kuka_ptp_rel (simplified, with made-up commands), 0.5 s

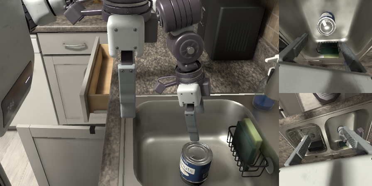R joints 164 17 -136 121 -40 52 -172, 383 -121 436, 0 0 -100, 0 100 0, 104. L joints 106 13 -104 94 -72 1 152, 564 24 227, 24 -8 -97, 34 94 0, 104. Torso joints 719. Camera 392 -479 681, 2 82 -58, 100 -3 0

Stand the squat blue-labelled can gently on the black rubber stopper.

END
